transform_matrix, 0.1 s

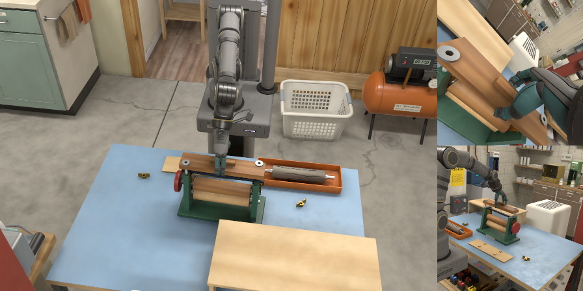R 544 60 1071, -1 -1 -100, 100 -4 -1, 50, tips 12 7 105, 20 70 105, 6 70 105. Base. Camera 1471 199 2024, -72 -12 -68, -16 99 0
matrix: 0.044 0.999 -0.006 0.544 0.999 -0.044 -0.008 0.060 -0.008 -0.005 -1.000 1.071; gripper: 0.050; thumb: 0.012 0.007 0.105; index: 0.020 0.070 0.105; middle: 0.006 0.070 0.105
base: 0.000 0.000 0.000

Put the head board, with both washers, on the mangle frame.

matrix: 0.044 0.999 -0.005 0.544 0.999 -0.044 -0.008 0.059 -0.008 -0.004 -1.000 1.061; gripper: 0.035; thumb: 0.015 0.035 0.099; index: 0.019 0.056 0.104; middle: 0.005 0.055 0.102
